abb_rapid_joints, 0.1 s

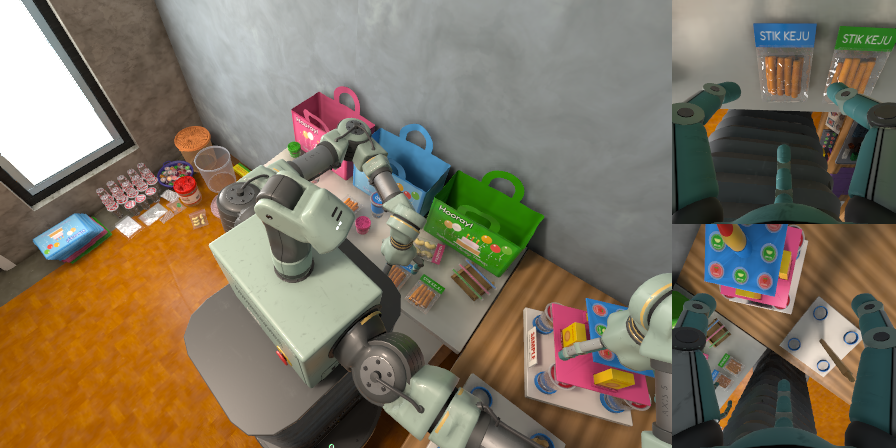R joints 129 80 -94 118 -145 148 -39, 369 -472 376, 24 -18 -95, -95 -26 -19, 142, tips 0 -82 147, 71 41 147, -71 41 147. L joints 84 11 -100 121 -132 101 29, 336 -13 91, 0 0 -100, 64 -77 0, 99, tips 0 58 147, 50 -29 147, -50 -29 147. Torso joints 325. Base. Camera -115 -270 1033, 38 43 -82, 75 -67 0
T_ROB_R: MoveAbsJ [129.3,80.3,-93.6,117.8,-145.4,148.1,-39.5], vmax, fine, tool0;
T_ROB_R: g_MoveTo 142.1;
T_ROB_R: Set_thumb [0.0,-81.8,146.7];
T_ROB_R: Set_index [70.7,40.8,146.7];
T_ROB_R: Set_middle [-70.7,40.8,146.7];
T_ROB_L: MoveAbsJ [83.8,11.0,-99.6,120.6,-132.4,101.0,29.1], vmax, fine, tool0;
T_ROB_L: g_MoveTo 99.2;
T_ROB_L: Set_thumb [0.0,57.6,146.6];
T_ROB_L: Set_index [50.1,-28.8,146.8];
T_ROB_L: Set_middle [-49.8,-28.8,146.7];
Set_torso [324.7];
Set_base [0.0,0.0,0.0];

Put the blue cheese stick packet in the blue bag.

T_ROB_L: MoveAbsJ [82.9,11.0,-100.4,120.2,-133.3,100.5,29.2], vmax, fine, tool0;
T_ROB_L: g_MoveTo 99.4;
T_ROB_L: Set_thumb [0.0,57.7,146.5];
T_ROB_L: Set_index [50.5,-28.5,146.7];
T_ROB_L: Set_middle [-49.9,-28.5,146.4];
Set_base [0.0,-0.1,0.0];
